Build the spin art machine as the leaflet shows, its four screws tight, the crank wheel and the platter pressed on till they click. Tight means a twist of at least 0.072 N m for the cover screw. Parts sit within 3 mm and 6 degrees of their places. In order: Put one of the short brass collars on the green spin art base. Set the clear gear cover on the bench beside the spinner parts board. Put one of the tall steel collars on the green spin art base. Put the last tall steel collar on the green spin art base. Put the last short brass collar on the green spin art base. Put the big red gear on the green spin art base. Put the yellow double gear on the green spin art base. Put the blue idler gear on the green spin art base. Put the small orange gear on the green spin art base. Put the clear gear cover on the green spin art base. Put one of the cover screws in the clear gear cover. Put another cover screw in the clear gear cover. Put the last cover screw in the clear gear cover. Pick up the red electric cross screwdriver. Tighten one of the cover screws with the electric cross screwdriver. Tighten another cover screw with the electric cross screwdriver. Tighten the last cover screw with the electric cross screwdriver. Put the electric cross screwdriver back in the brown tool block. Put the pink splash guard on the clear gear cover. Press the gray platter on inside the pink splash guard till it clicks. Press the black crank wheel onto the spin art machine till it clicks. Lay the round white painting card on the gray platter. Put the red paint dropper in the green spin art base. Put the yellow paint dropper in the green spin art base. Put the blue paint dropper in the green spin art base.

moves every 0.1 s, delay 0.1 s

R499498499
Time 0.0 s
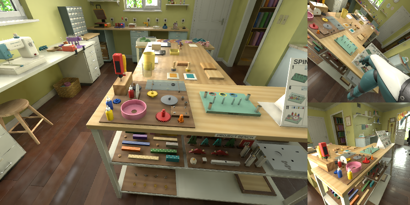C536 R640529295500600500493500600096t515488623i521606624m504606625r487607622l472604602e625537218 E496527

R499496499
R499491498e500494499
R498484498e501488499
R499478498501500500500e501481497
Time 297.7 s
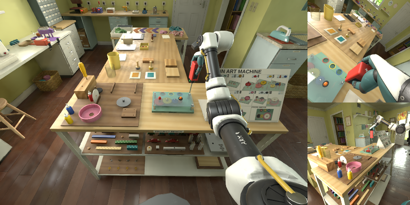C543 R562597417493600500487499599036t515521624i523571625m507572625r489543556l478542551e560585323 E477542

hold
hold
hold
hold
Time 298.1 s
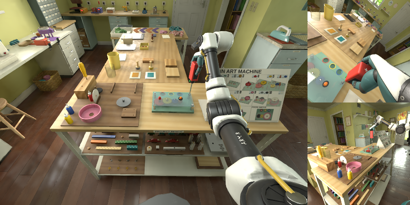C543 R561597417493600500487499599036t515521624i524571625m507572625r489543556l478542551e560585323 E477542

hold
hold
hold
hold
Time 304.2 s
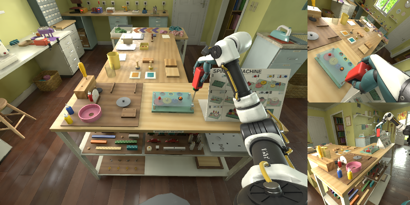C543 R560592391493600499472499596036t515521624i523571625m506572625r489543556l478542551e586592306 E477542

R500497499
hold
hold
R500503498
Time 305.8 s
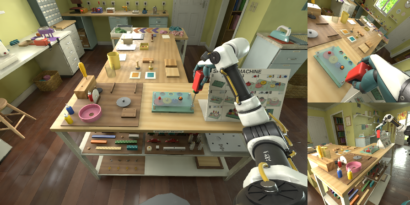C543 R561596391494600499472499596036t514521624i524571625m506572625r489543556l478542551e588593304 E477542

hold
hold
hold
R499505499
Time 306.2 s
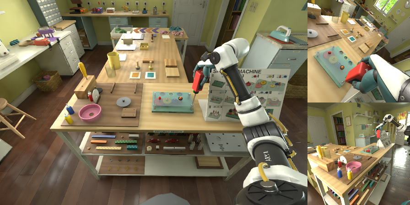C543 R561596392493600499472499596036t514521624i524571625m506572625r489543556l478542551e588593304 E477542

hold
R499505499
hold
hold
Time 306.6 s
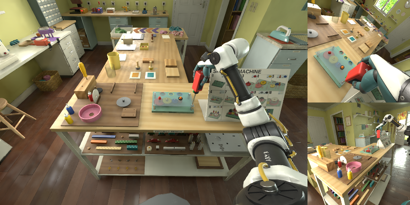C543 R561597391493600500472499596036t514521624i524571625m506572625r489543556l478542551e588593304 E477542

R499505500
hold
R499505499
R499505499
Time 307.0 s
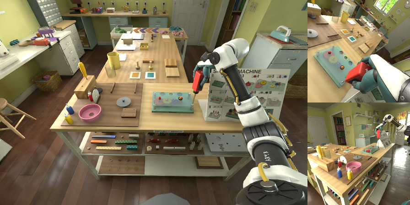C543 R561597392494600499472499596036t514521624i524571625m506572625r489543556l478542551e588593304 E477542

hold
hold
R499506499
hold
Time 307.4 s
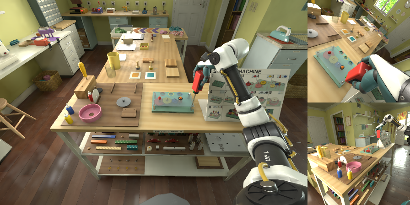C543 R561597392493600500472499596036t514521624i524571625m506572625r489543556l478542551e588593304 E477542

hold
Rt505534489i498483496
hold
hold
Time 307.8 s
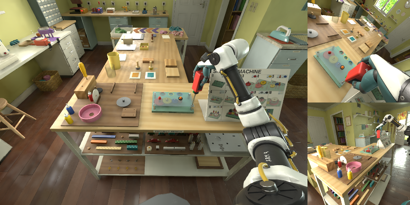C543 R561597391493600500472499596036t515521624i524571625m506572625r489543556l478542551e588593304 E477542

hold
hold
hold
hold
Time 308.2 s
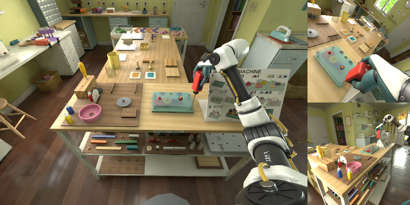C543 R561597391493600500472499596036t515521624i524571625m506572625r489543556l478542551e588593304 E477542

hold
hold
hold
hold
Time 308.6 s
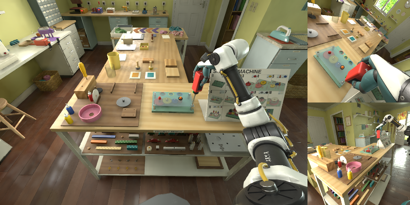C543 R561597391493600499472499596036t515521624i524571625m506572625r489543556l478542551e588593304 E477542

hold
hold
R499504500
hold
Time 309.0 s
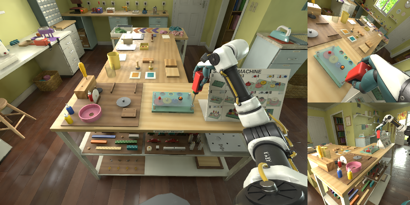C543 R560597391493600499472499596036t515521624i524571625m506572625r489543556l478542551e588593304 E477542

hold
hold
hold
hold
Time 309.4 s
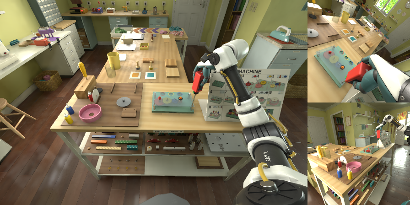C543 R560597392493600499471499596036t512520624i524570625m507572625r489543556l478542551e588593304 E477542

hold
Rt510535489i497486496m499483494
hold
Rt513535488r501499499
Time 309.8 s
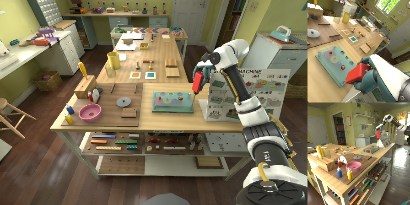C543 R560597391493600498470499595035t509520624i524568625m508572625r489544556l478542551e588593304 E477542

hold
Rt514536488
hold
Rt515536488m497483494
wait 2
Rt516536488
hold
Rt517536488i497486496
hold
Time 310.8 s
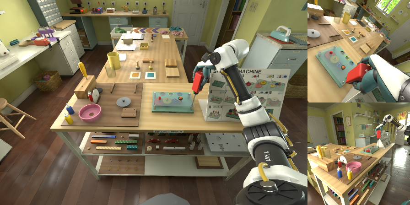C543 R560597391493600498469499595036t510520624i524568625m508572625r490544556l478542551e588593304 E477542

Rt518537487
hold
R500502499
R500500499
R501499500t519537487
hold
R500499499
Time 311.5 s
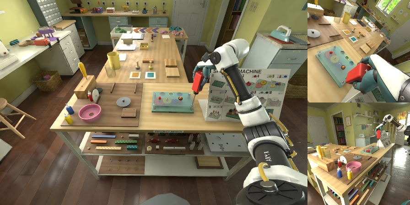C543 R560597391493600498469500595036t511519624i524569625m508572625r490543556l478542551e588593304 E477542

hold
hold
R500498499501498499500
R500496499501492499500
R500495499500490500500
